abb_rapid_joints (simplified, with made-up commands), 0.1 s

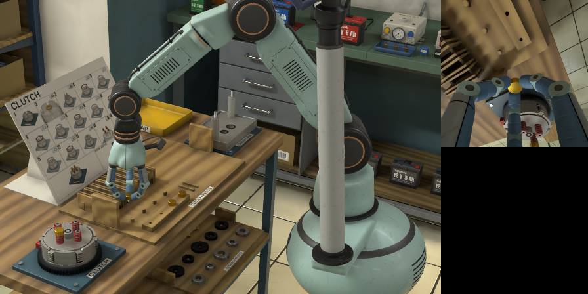R joints -28 26 101 -5 47 -88, 433 233 121, 1 -1 -100, -49 87 -1, 15, tips 0 -14 146, 14 8 146, -14 8 146. Torso joints 293. Base. Camera -476 1502 1049, 41 -79 -46, -88 -47 3
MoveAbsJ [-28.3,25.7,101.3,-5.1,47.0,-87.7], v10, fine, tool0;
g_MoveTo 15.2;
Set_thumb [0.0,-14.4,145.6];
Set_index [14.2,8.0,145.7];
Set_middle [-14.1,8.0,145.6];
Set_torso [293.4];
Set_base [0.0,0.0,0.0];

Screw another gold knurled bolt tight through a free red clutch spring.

MoveAbsJ [-31.7,29.5,91.6,-5.0,52.9,-100.0], v400, fine, tool0;
g_MoveTo 0.2;
Set_thumb [0.0,-3.4,139.7];
Set_index [0.1,-0.9,137.7];
Set_middle [-0.4,0.6,138.3];
Set_base [-0.1,0.0,0.0];
